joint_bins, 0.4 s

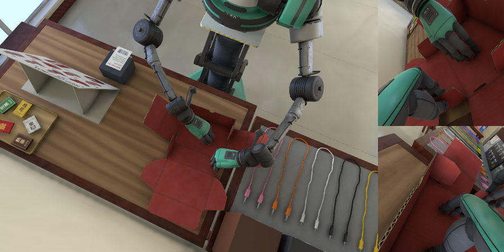R joints 62 18 -68 75 81 -62 -44, 501 60 16, 0 0 -100, 3 100 0, 80, tips 15 -1 125, 21 94 128, 6 95 124, -12 98 121, -27 97 106. L joints 55 33 -38 69 80 -74 -75, 606 190 61, 22 2 -97, -9 100 0, 0, tips 15 -39 124, 22 -51 126, 4 -52 124, -12 -52 121, -27 -49 109. Torso joints 243. Base. Camera 822 120 975, -32 -11 -94, -42 91 3

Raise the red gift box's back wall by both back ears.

128 128 128 128 128 128 128 173 128 125 128 128 130 128 128 128 128 128 128 128 128 128 128 97 156 133 184 123 159 137 0 128 128 128 128 129 127 128 128 128 128 127 128 128 128 128 128 128 128 128
